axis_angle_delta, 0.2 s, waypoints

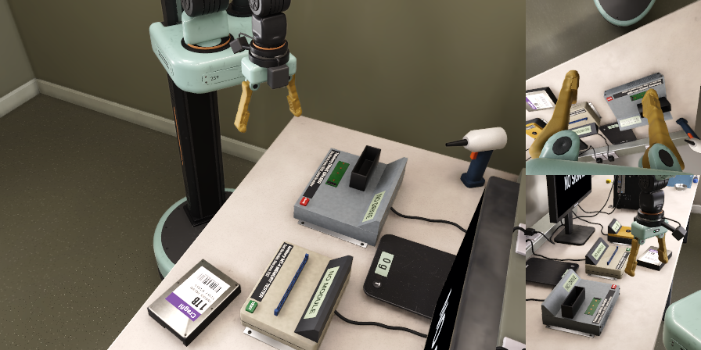R 333 15 165, 0 0 -100, 0 100 0, 100. Camera 990 -313 669, -67 32 -66, 44 90 0

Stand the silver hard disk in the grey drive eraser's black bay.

position: 0.0 0.0 -2.0
